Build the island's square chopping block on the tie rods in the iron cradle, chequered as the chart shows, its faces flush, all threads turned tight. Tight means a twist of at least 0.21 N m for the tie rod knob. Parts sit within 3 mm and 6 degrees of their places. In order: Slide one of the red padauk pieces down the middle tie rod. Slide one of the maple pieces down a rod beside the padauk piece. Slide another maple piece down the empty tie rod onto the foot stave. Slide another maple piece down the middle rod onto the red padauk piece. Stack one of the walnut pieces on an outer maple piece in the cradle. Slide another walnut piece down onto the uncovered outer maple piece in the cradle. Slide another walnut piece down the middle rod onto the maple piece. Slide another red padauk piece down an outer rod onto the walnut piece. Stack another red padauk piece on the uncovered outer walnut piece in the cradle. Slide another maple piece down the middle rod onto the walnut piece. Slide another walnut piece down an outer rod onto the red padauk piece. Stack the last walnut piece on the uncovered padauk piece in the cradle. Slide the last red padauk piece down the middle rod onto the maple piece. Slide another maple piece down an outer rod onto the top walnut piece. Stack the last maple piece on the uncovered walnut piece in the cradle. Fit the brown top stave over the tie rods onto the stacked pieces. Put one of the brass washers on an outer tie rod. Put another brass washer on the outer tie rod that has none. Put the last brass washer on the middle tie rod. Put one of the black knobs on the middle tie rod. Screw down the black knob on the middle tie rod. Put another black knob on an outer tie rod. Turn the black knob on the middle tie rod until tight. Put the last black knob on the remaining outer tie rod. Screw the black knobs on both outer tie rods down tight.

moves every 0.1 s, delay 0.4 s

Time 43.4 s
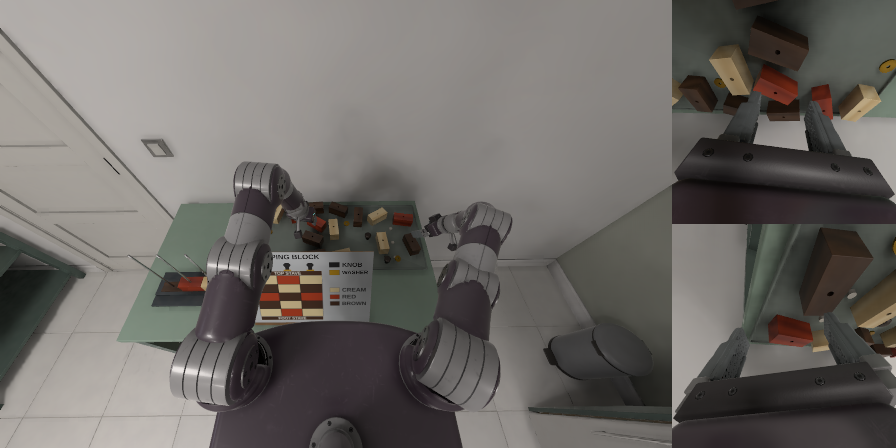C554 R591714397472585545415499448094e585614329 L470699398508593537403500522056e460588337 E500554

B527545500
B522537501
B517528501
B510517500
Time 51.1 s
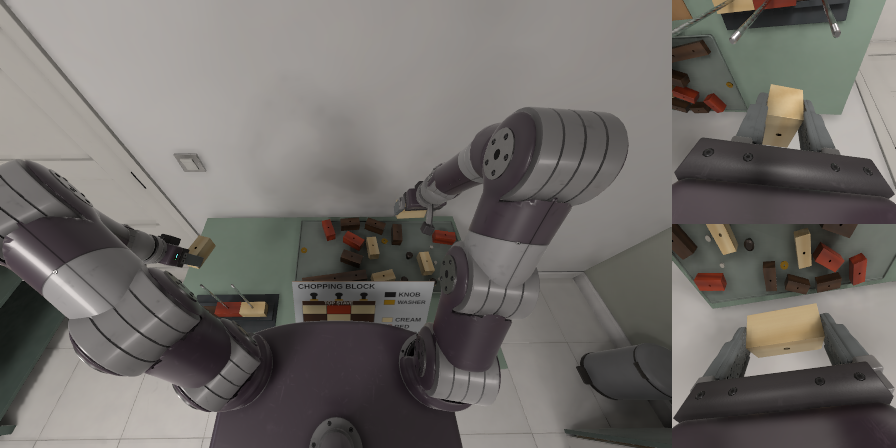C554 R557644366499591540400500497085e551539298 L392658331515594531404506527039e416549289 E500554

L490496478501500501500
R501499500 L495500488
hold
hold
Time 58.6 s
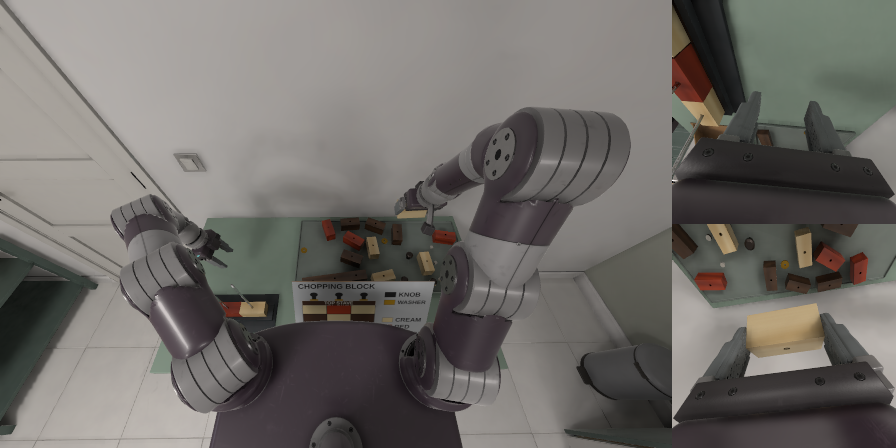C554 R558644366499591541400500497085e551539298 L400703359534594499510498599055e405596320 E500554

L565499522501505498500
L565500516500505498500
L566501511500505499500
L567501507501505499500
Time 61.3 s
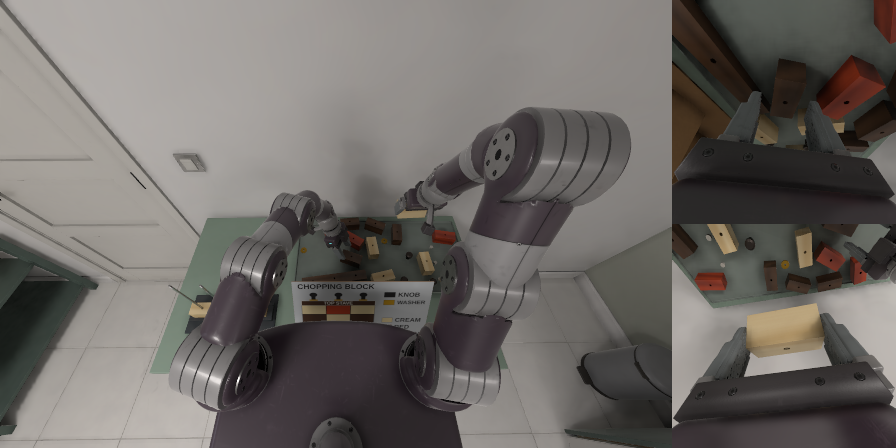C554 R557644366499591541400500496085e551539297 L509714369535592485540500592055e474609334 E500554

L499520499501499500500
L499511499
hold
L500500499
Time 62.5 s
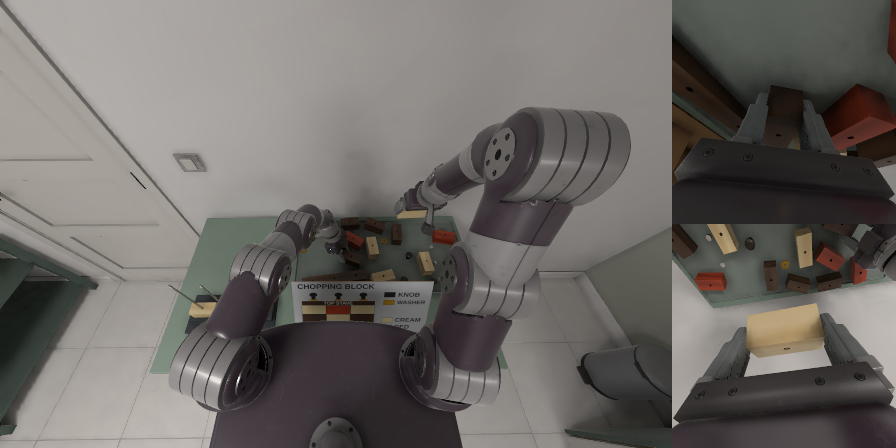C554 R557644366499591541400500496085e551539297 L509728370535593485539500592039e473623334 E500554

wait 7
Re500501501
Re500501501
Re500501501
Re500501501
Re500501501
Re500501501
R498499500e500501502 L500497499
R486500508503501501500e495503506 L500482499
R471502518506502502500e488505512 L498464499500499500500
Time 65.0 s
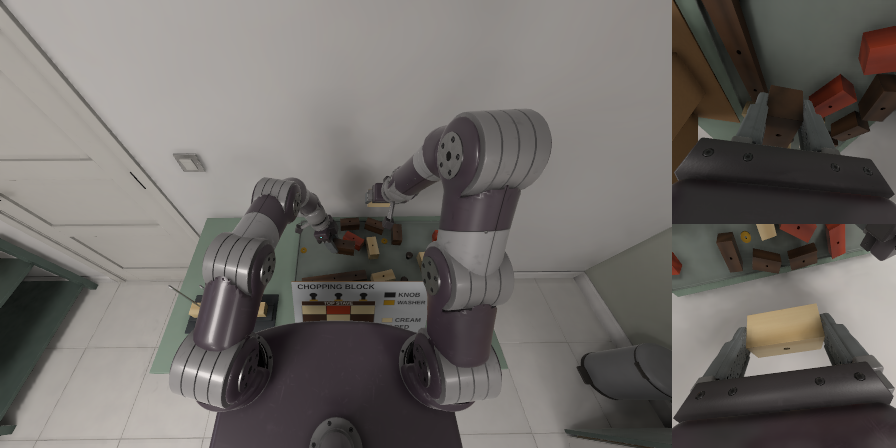C554 R536646379496585553400496500085e540544305 L500703369537592486517508598039e466594333 E500554

R449503482499498498500e470510494 L446459490499470503500
R459503482498498499500e477507494 L445459490502471504500
R472502486e485505495 L444460489503472505500
R484501491499499500500e491503497 L445461486504473505500e483463463
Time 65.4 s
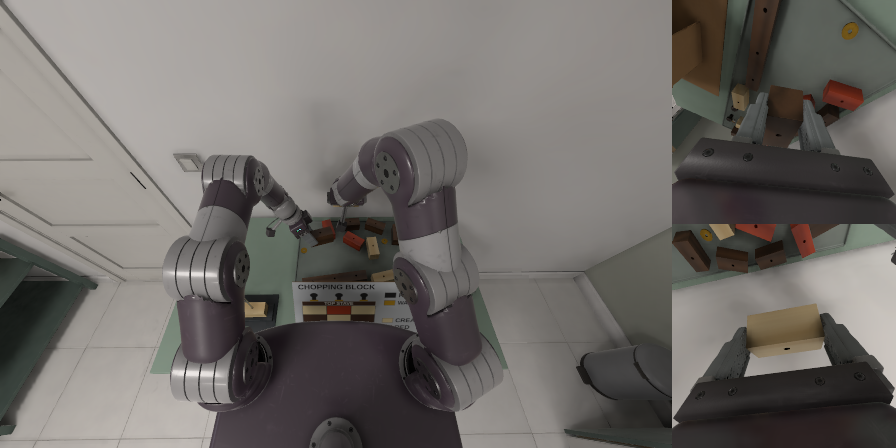C554 R508650382502581558400501502085e522549307 L479685366540591495471518594039e452574326 E500554

R494500496e497502499 L446461482505473506500
R500499498e500500500 L449463479505474505500
Re501500500 L456466478505477504500
Re500500500 L465471480504481504500
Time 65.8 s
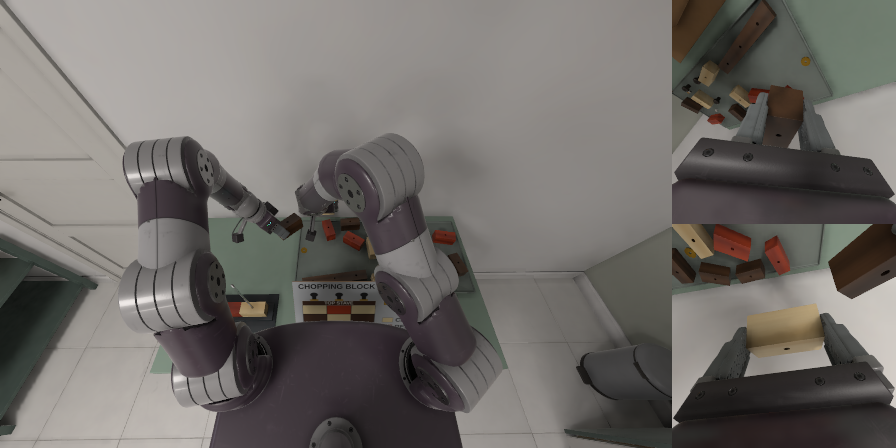C554 R486652375503582557400504500085e512553305 L452665362533593517428514568039e440556312 E500554

Re500500501 L476480484503487503500
Re500500501 L485487490502492502500
Re500500500 L494494495
Re501500500 L499498498
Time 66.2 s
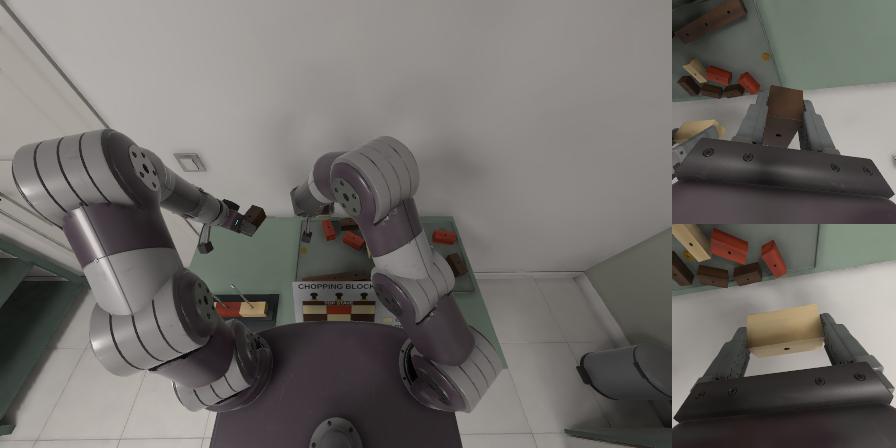C554 R484652374503583556400504499085e511553304 L431651356520592533409505541039e437543293 E500554

Re501500500
Re500500500 L501498499500499500500
Re500500500
Re500500500
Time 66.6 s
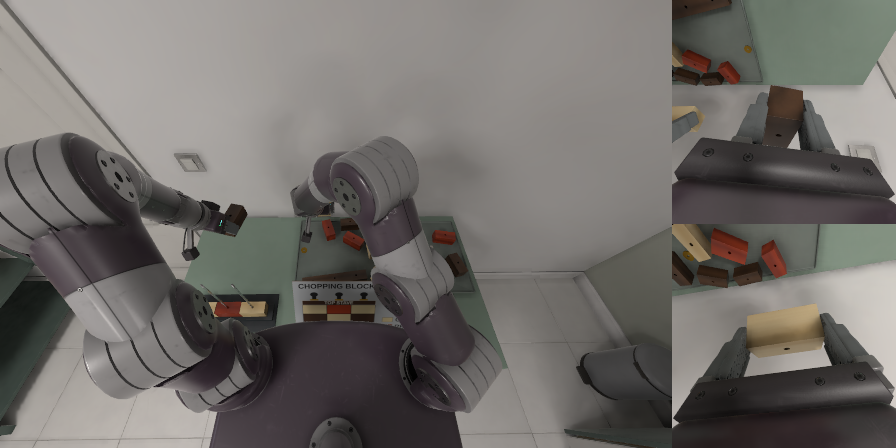C554 R484652374503583556400504499085e511553305 L421644350510591540403500524039e437539287 E500554

R501499499e500500501
Re500500501
hold
hold
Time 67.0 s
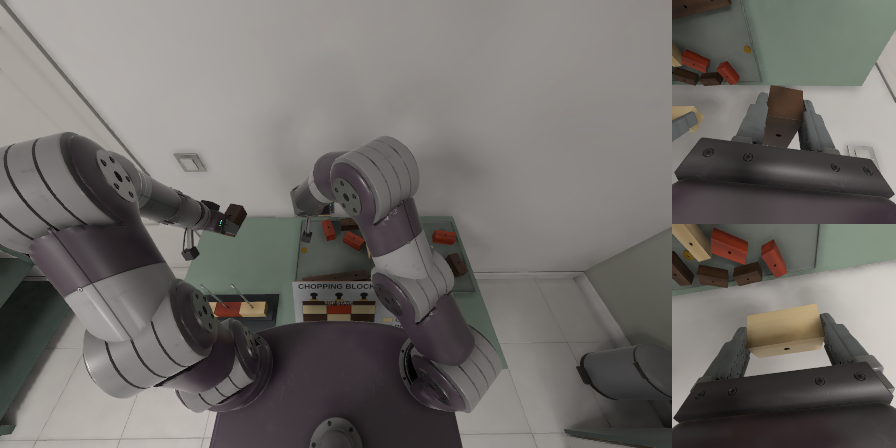C554 R484652374503583556400504499085e511553305 L421644350510592539403500523039e437539286 E500554

B499501500
B496506500
B490513500
B483521500
B477528500
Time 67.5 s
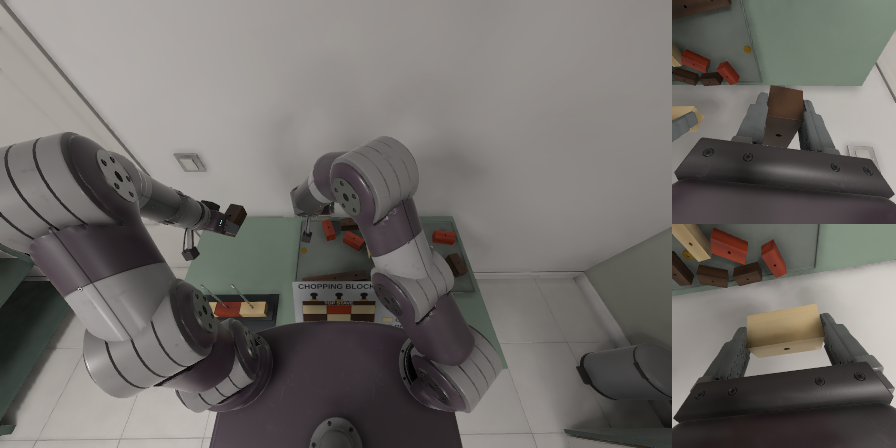C554 R484652374503583556400504499085e511553305 L421644350510592539403500524039e437539286 E500554

B473534500
L498499497 B469540501
B464545501
B461548500
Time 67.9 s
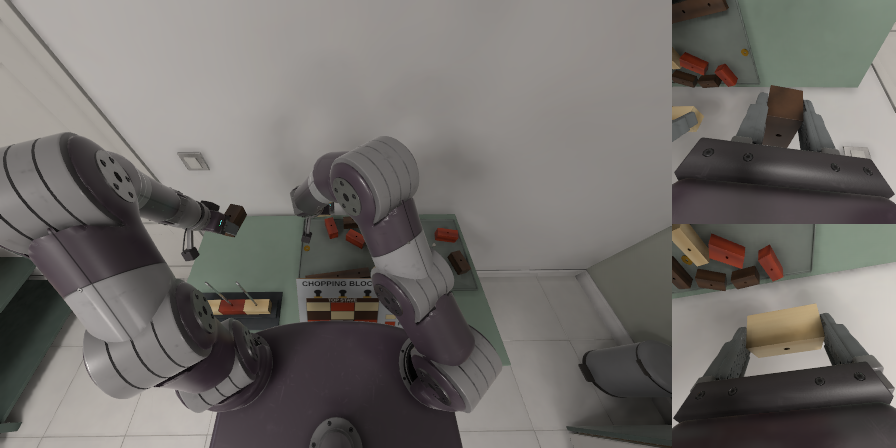C554 R483652373502583556400503499085e509553303 L420644349509592539403500524039e436539284 E500554

B460550500
B458553500
B458553501
B458552501
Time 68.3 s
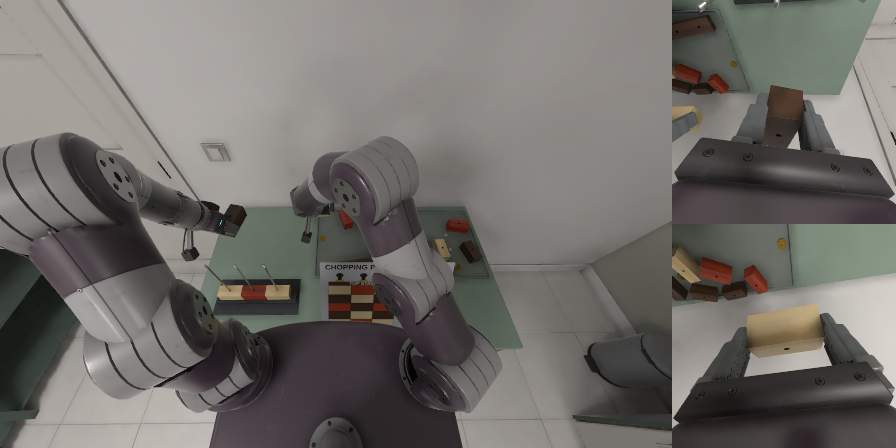C554 R483652374503583556400504499085e510553304 L421644350510592539403500523039e437539286 E500554

B460550500
B462548500
B466543500
B470537500
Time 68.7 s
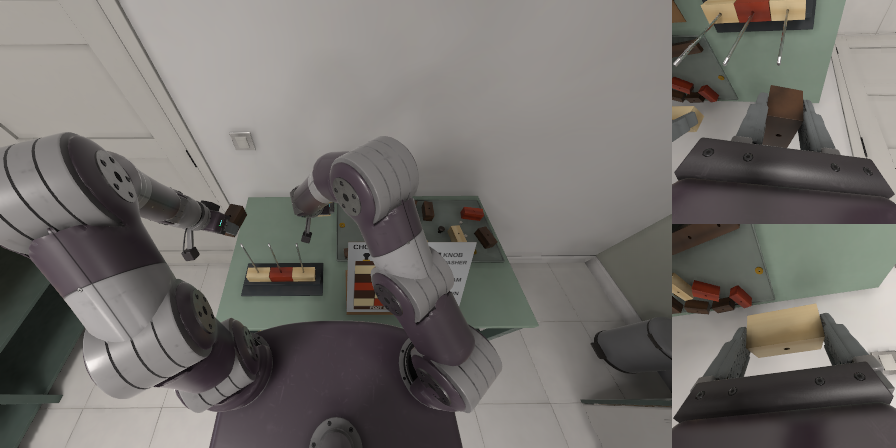C554 R484652374503583556400504499085e511553305 L421644350510591539403500523039e437539286 E500554

B475532500
B480525501
B486517501
B492510500
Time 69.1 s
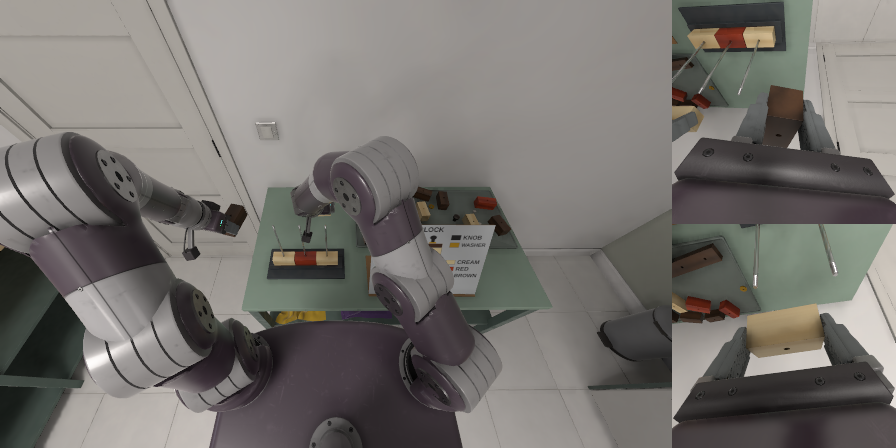C554 R484652375503583556400504499085e512553306 L422644351510591539403501524039e438539287 E500554

R503500501500499501500
hold
hold
hold
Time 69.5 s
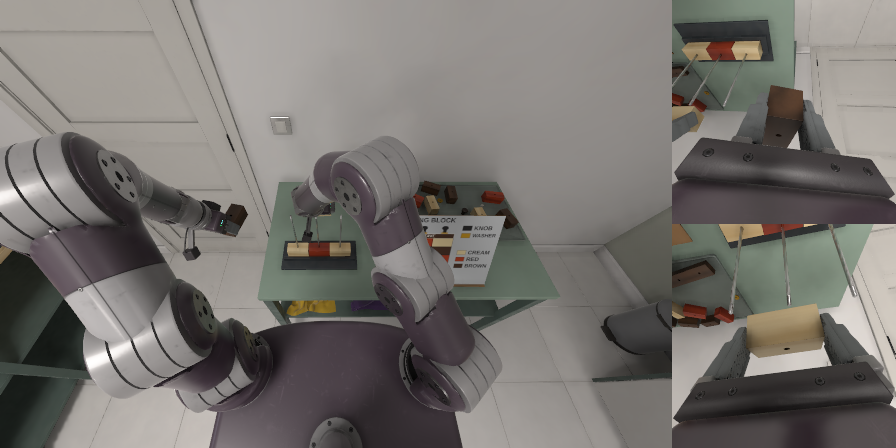C554 R485652375503583556400504500085e512553306 L422644351510591539403501524039e439539287 E500554

hold
hold
R501498498
hold
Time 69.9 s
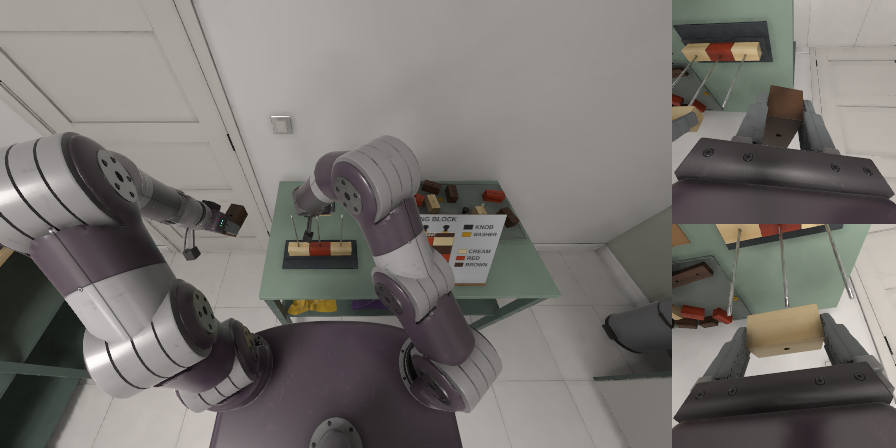C554 R484652375502583556400503499085e511553305 L422644350510592539403500524039e437539286 E500554

hold
hold
hold
hold
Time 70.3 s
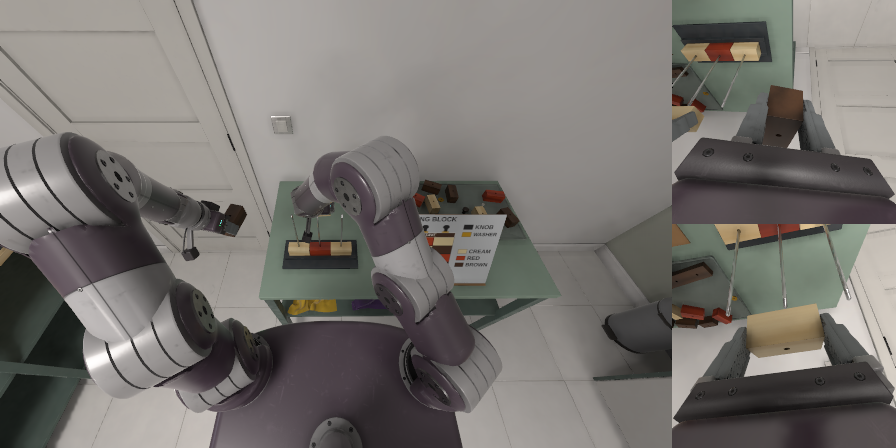C554 R484652374502583556400503499085e511553305 L421644350510591539403501524039e438539286 E500554

hold
hold
hold
R499505499
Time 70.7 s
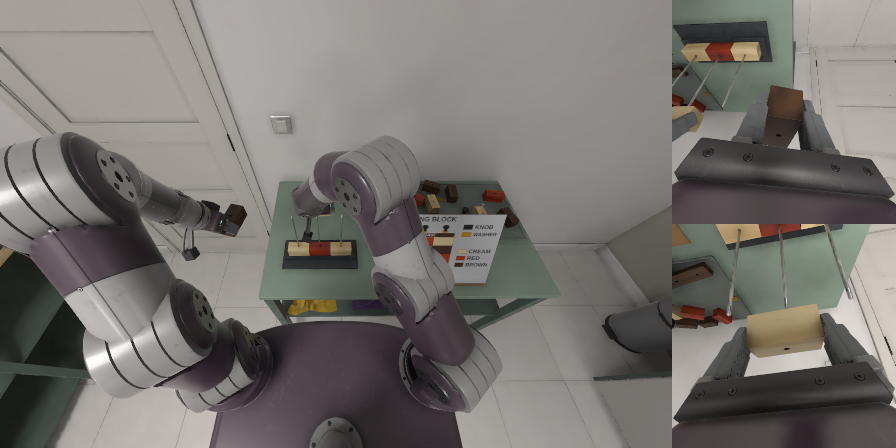C554 R484652374502583556400503499085e511553305 L421644350510592539403500524039e437539286 E500554

R497510500501501500500
R498508500
R500503499
R501504498
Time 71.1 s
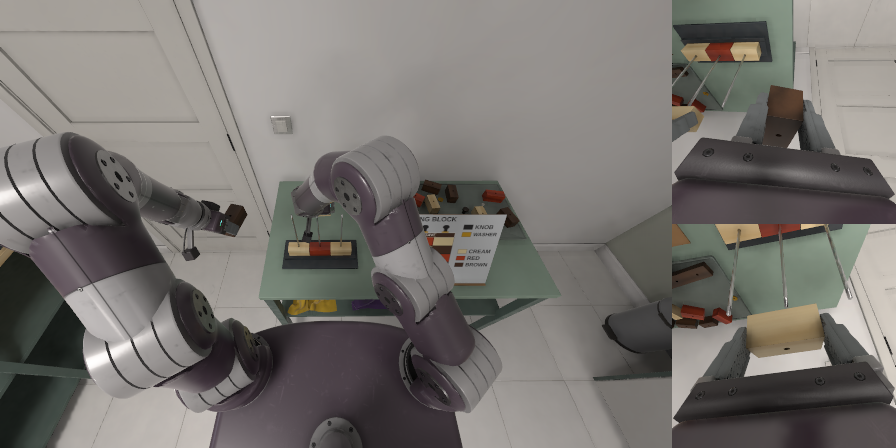C554 R484652374502583556400503499085e511553305 L421644350510592539403500524039e437539286 E500554

R502506498
hold
hold
hold
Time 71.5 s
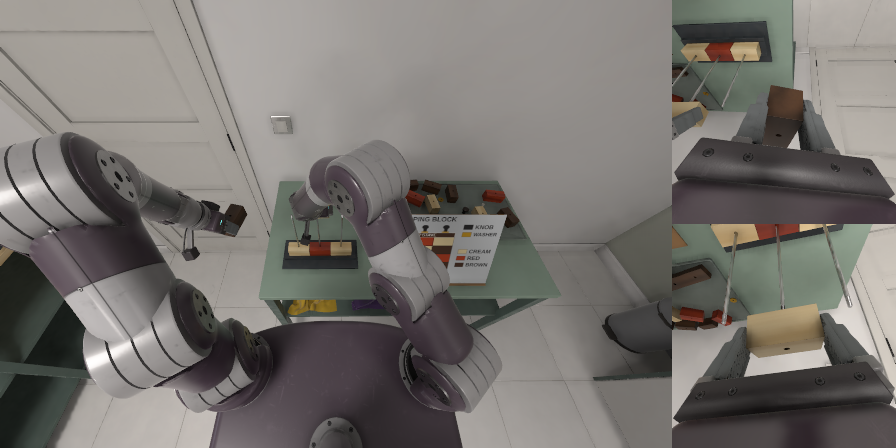C554 R483656375503582557400503500085e509556306 L421644350510592539403501524039e438539286 E500554

hold
hold
R502498498
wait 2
R501502498
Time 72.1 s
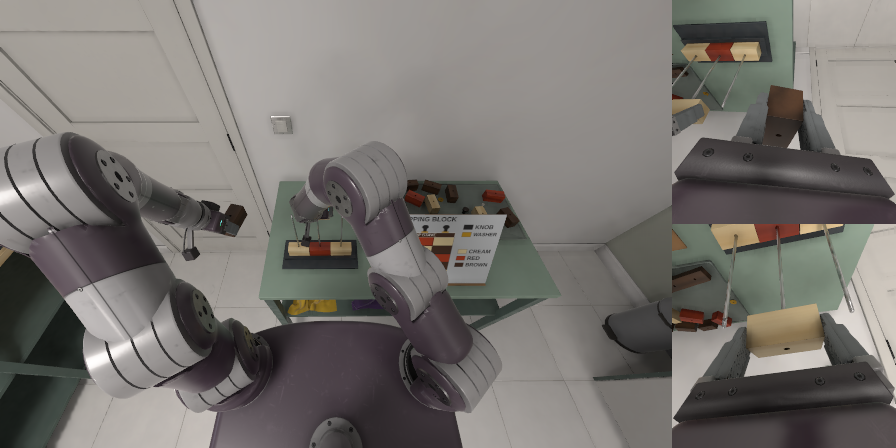C554 R483658375502582557400503500085e508557307 L421644350510592539403500524039e437539286 E500554

R501505497
R501509497
R501514498500500501500
R502525500498500503500
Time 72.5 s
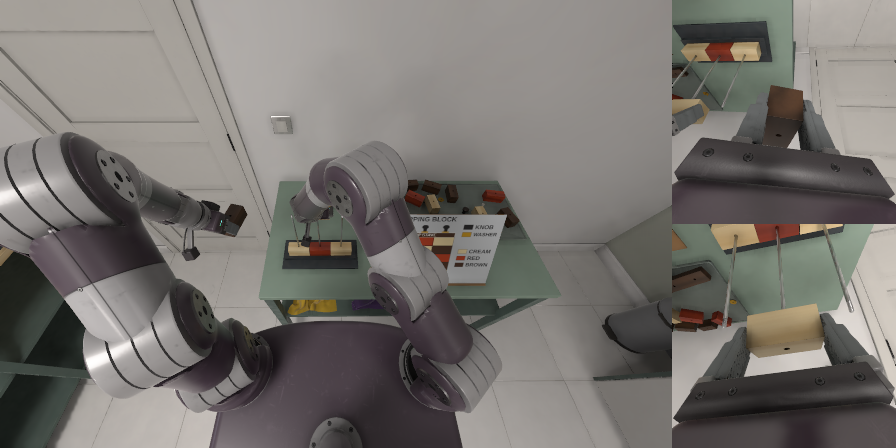C554 R483658374502582557400503499085e509556307 L421644350510592539403500524039e438539286 E500554

R503536501496500504500
R503539501497500503500
R502540499
R502539498
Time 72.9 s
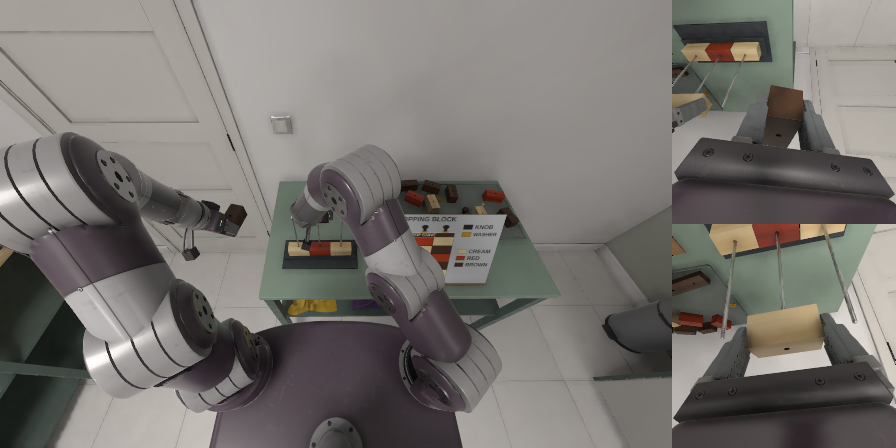C554 R483663374502583556400502500085e507559309 L421644350510591539403500524039e437539287 E500554

R502539498
R502540498
R502540498
R502539498
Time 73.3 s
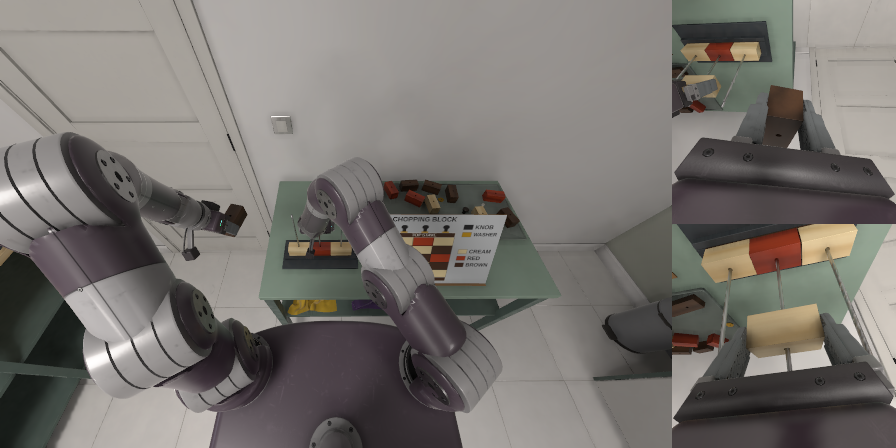C554 R483681375499585553400499500085e504570316 L421644350510592539403500524039e438539286 E500554

R502537498
R502526498
R502513498500500500510
R502504499
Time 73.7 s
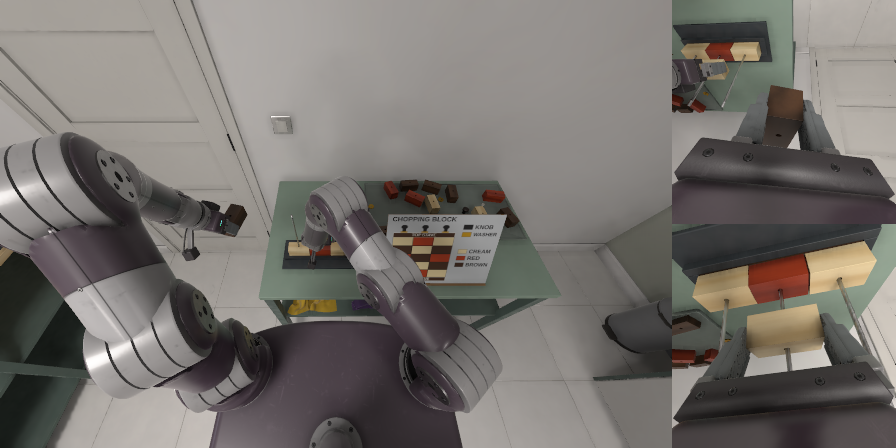C554 R483699375499585553400499500085e500585321 L421644350510591539403500524039e438539286 E500554

R502501499
hold
hold
hold
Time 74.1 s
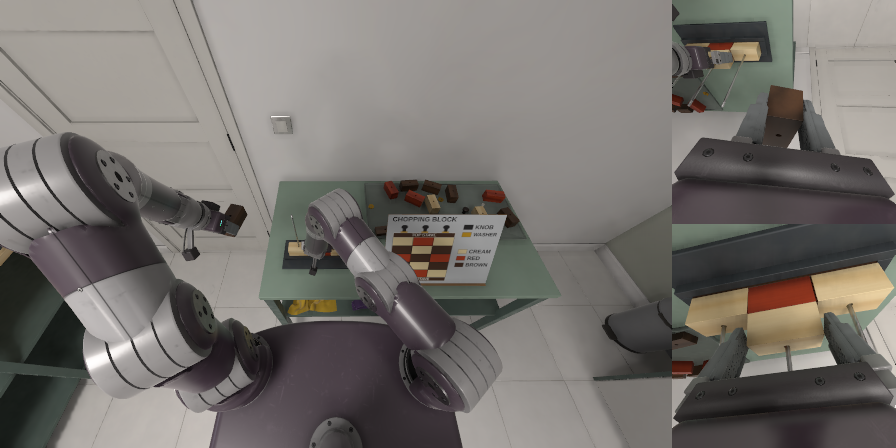C554 R483709375499585553400499499094e499595323 L421644350510592539403500524039e438539286 E500554

R501487488 L518497509500501500500
R501474476 L537496520500502499500
R501469472 L552495527500503499500
R505469473 L560494530
R523468482500504497500 L559498528501501498500
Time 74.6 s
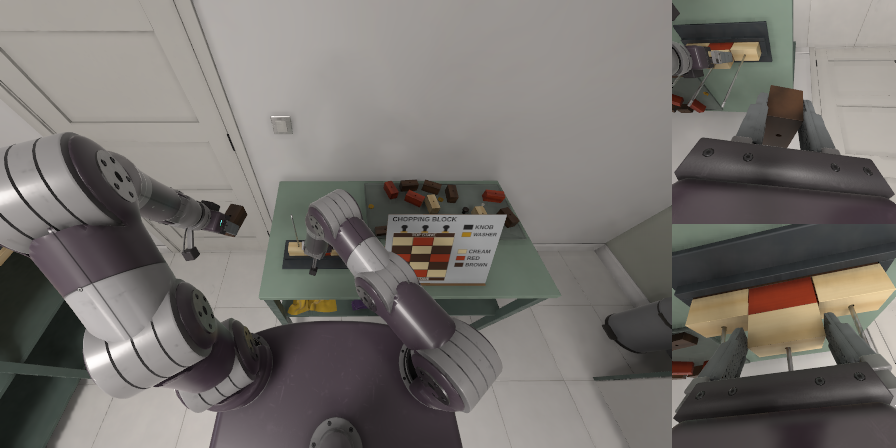C554 R483709374499585553400499500094e499596323 L422644351510592539403501524039e438539286 E500554

R542468493499509494500 L552502524501500497500
R556468500498513492500 L538505517501500497500
R565468502497515491500 L524507510
R568467501496516492500 L512503505
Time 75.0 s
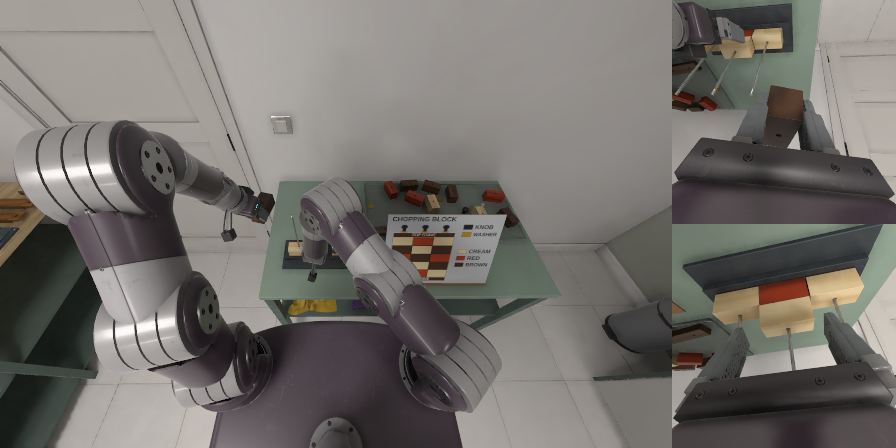C554 R485695363500585553400499500094e497582318 L445643363511592538403501526039e445539292 E500554

R569468499496518493500 L504500500501499499500
R568470496496519495500
R568470494496520497500
R567470492496521500500
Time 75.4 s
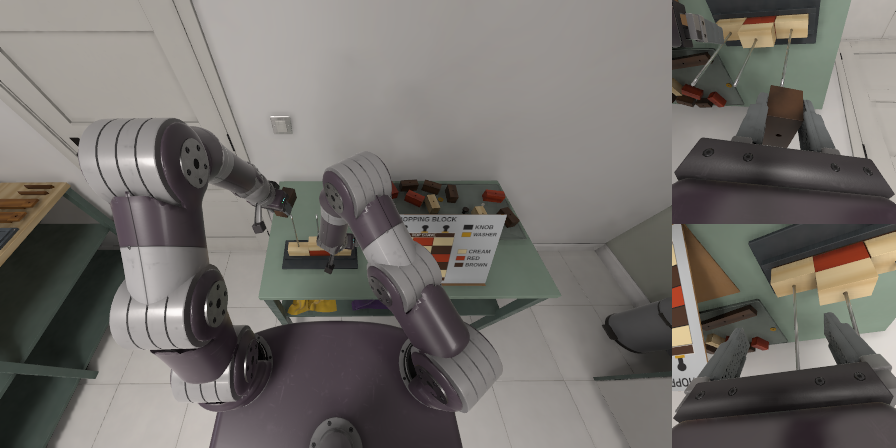C554 R509682363518585549402510518094e507568317 L459646369514591538404504526039e450542299 E500554

R565469490497522502500
R564468489499522504500
R562468488501522506500
R555470490503521507500
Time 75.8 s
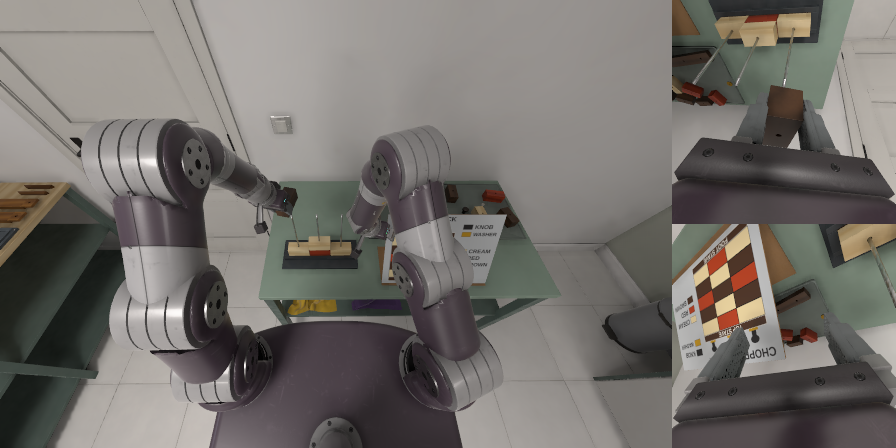C554 R538668362534587536412516544094e524556316 L459646369515591539403505525039e451542300 E500554

R547472492505518507500
R534479495504513505500
R522486497503509503500
R511492499502505501500
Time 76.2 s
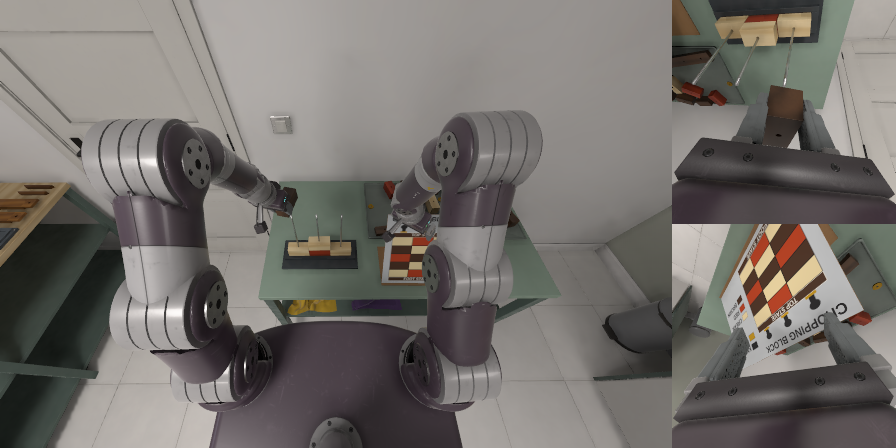C554 R564655357535590525429509569094e542545308 L459646369514591539403505525039e450542299 E500554

R503496499
hold
hold
hold
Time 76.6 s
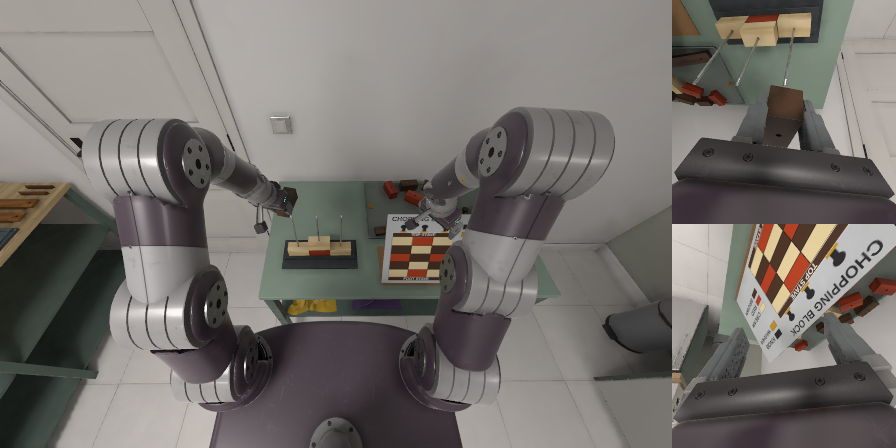C554 R577648356533591524441500581094e551540301 L459646369514591539403504525039e450542300 E500554

hold
R499499499
L501499499
hold
hold
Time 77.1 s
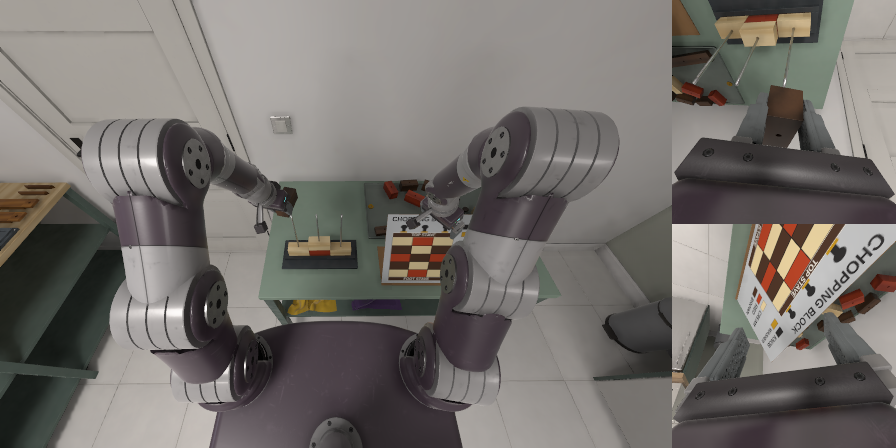C554 R578647356533591524442500581094e551540300 L459646369514591539403504525039e450542300 E500554

hold
L501512499501500500500
L502525499502500500500
R499500499 L502524499
L500516499
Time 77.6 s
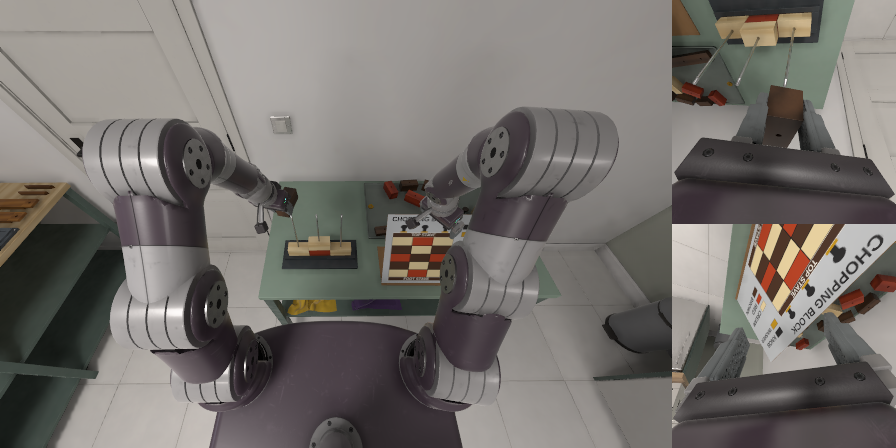C554 R578647356533591524442500581094e551540300 L459646369514591539403504525039e450542300 E500554

L500509498
L500504498
L500504498
L500505498
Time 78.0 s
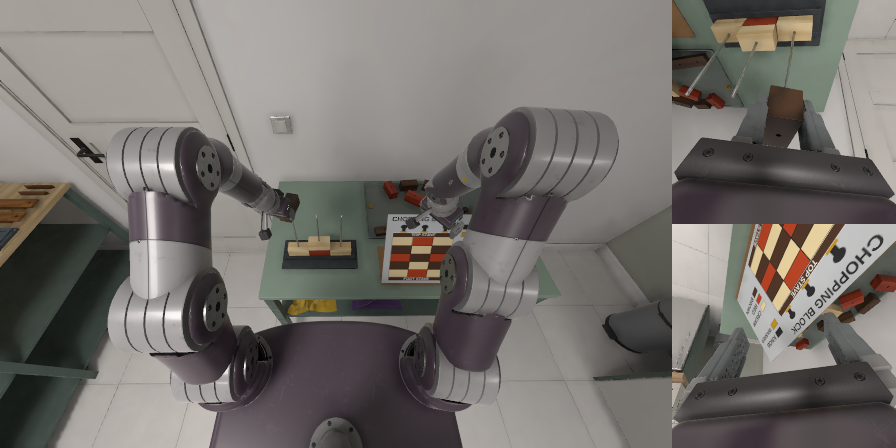C554 R577647356533591524442500581094e551540300 L460654370514590540403504525039e451547303 E500554

L500503499
hold
hold
hold
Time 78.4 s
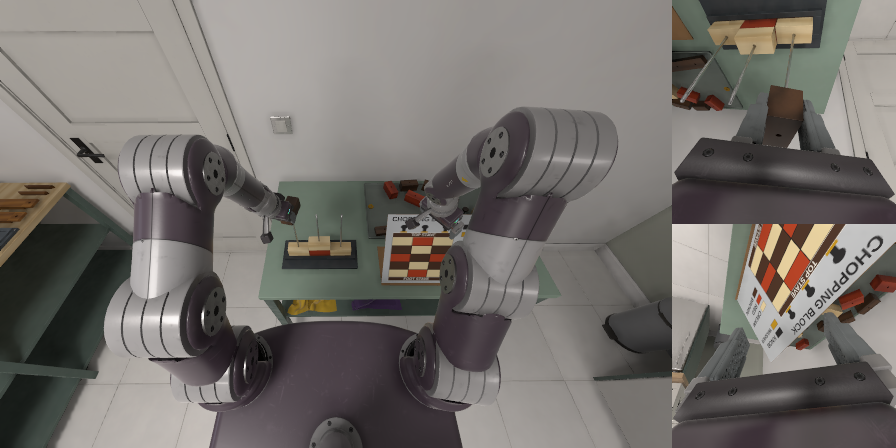C554 R577647356533591524442500581094e551540300 L460658370514590540403504525039e451550304 E500554

L500495499
L499489498498500499500
L499490498
L500495498
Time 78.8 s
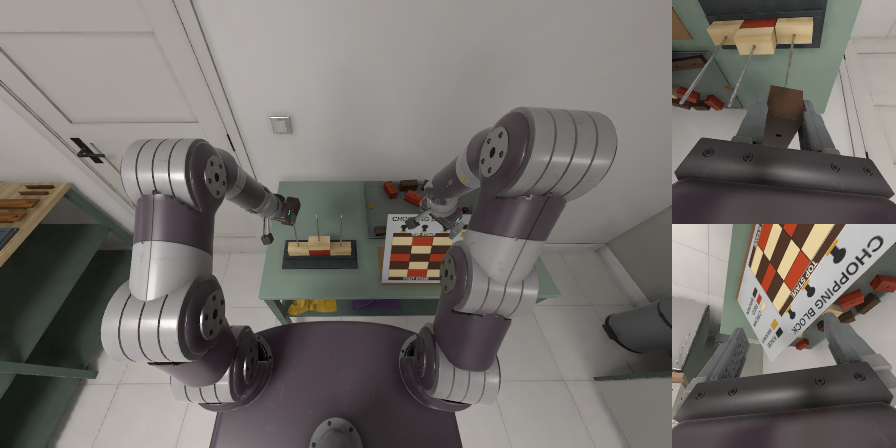C554 R577647356533591524442500581094e551540301 L460658370514590541403504525039e451551304 E500554

hold
hold
L499502500501501500500
L499504501
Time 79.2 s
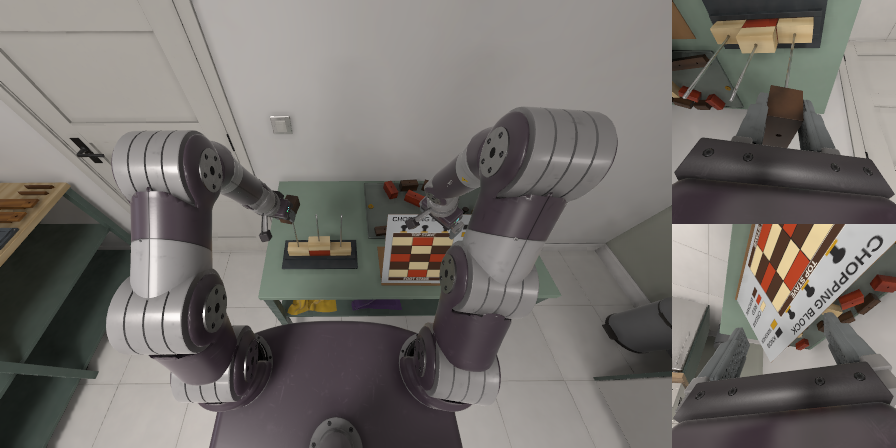C554 R577647356533591524442500581094e551540300 L459655369515591539403505525039e450548303 E500554

R500499499 L499504500
L500503499
L500503499
L500505498
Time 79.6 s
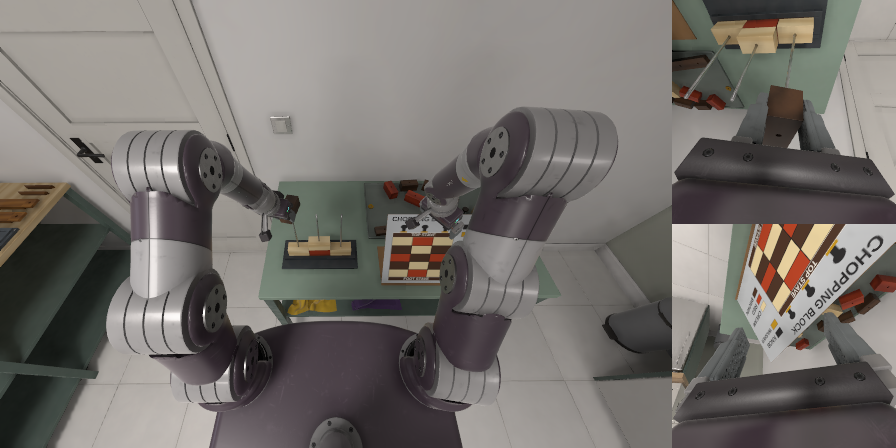C554 R577647356533591524442500581094e551540300 L459656370515591540404505526039e450548304 E500554

hold
L500501499
hold
hold
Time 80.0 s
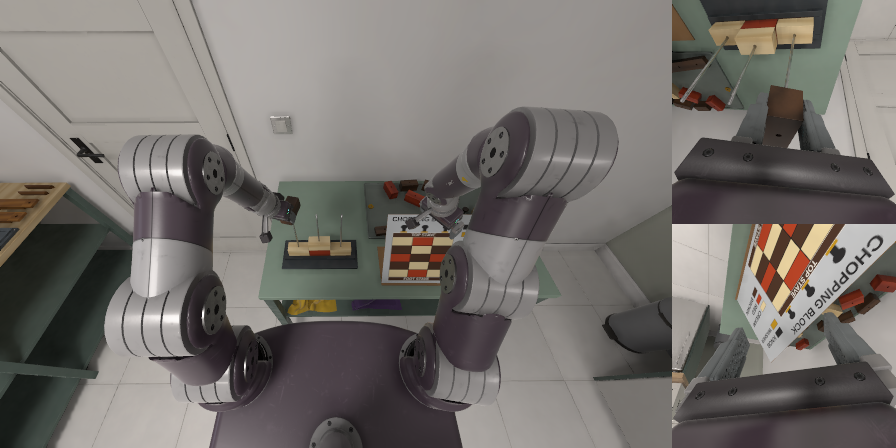C554 R577647356533591524442500581094e551540300 L459658370515591540404505526039e450550304 E500554

L499501498
L498505497
L499509497
L499513498500502501500
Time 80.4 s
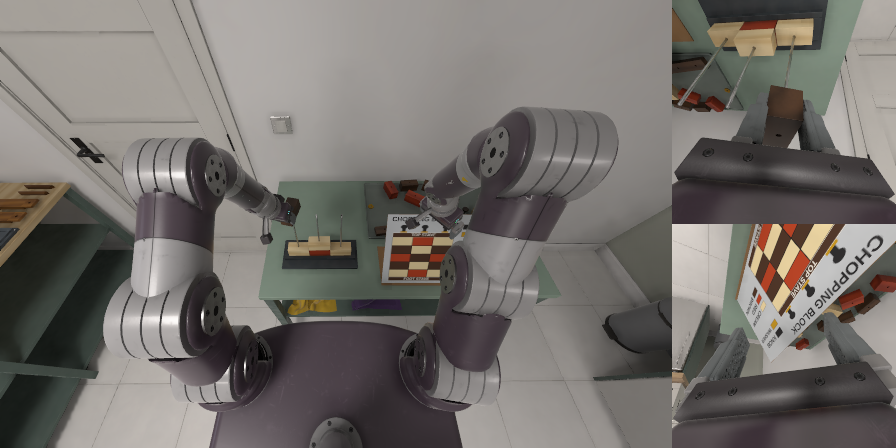C554 R577647356533591524442500581094e551540300 L459659370515591540404505526039e450551305 E500554

L498517501499512503500
L497520503498523505500
L495522503499527504500e490519520
L495523502500528501500
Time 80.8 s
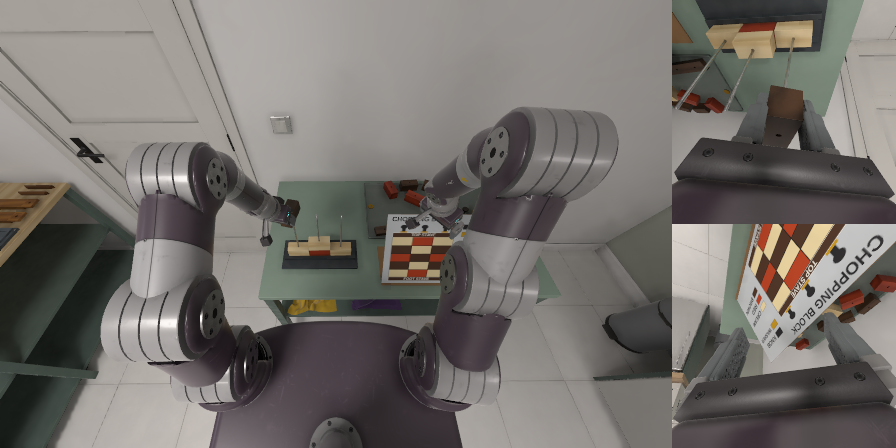C554 R577647356533591524442500581094e551540300 L459662370515590540404505526039e450553305 E500554

L495523503501528500500
L496523503501528500500
L496523504501528500500
L497523504500528500500
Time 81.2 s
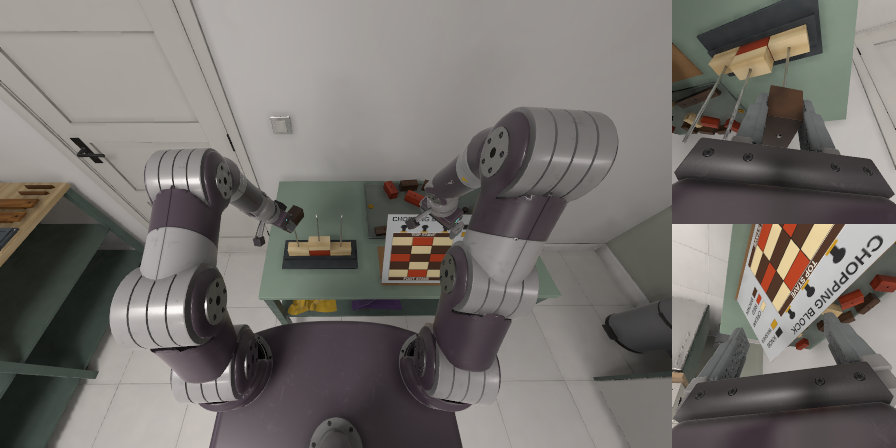C554 R577647356533591524442500581094e551540300 L458671371521592532415501553039e447561312 E500554

L498523505500528500500
L498523505501528500500
L499524505501528500500
L499522505501526500500
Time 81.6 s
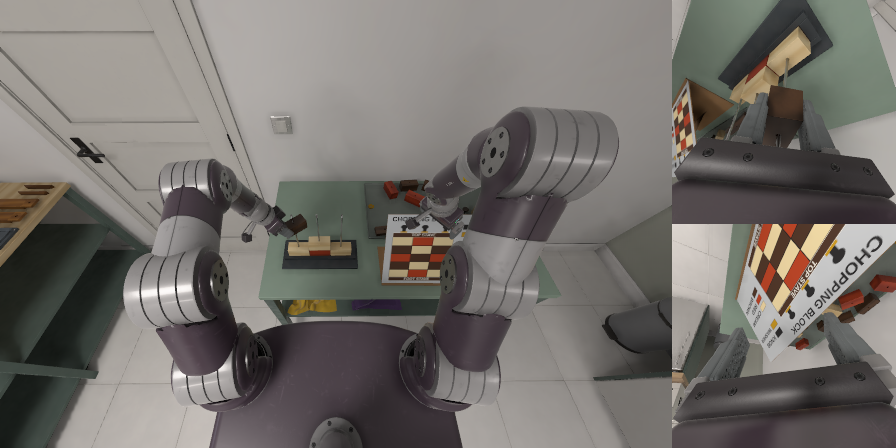C554 R578647356533591524442500581094e552540300 L456680373531592522441501580039e442572320 E500554

L499516503501516501500
L499511500
L500510498
L500513498500500500500
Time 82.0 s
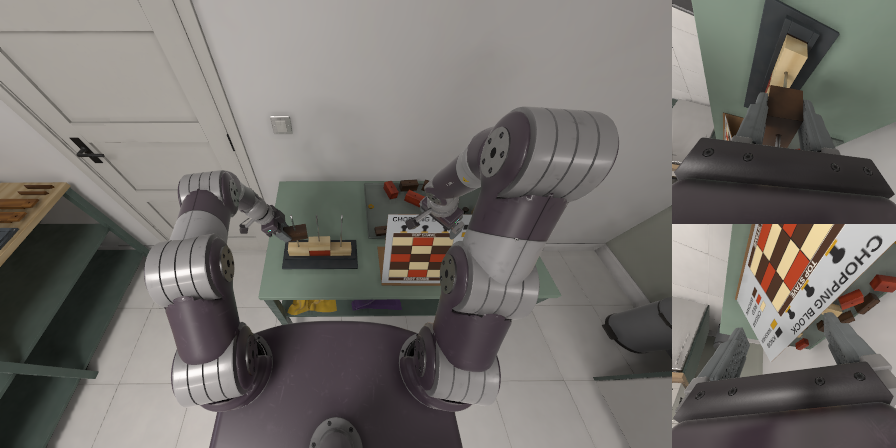C554 R578647356533591524442500581094e552540300 L454692375538592504486501599039e439587328 E500554

L500509499
hold
hold
hold
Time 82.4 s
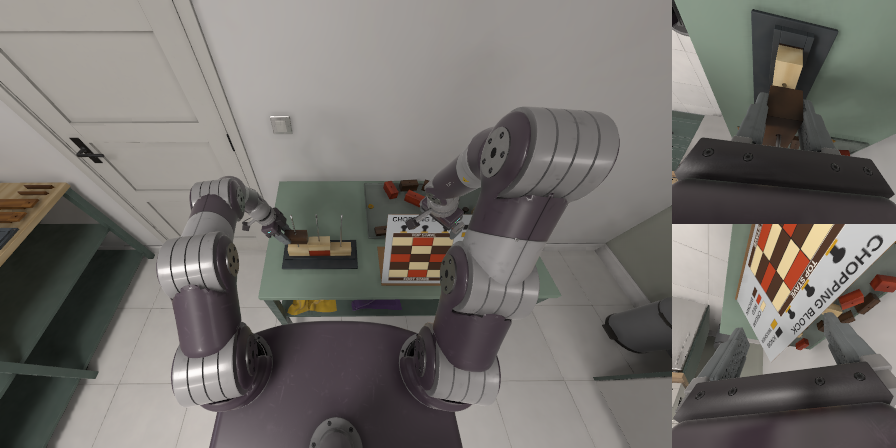C554 R577647356533591524442500581094e551540299 L454699376538593500500500600039e438594330 E500554

L501512498
L501523499500500499500
L501521499
L500512499500500500516
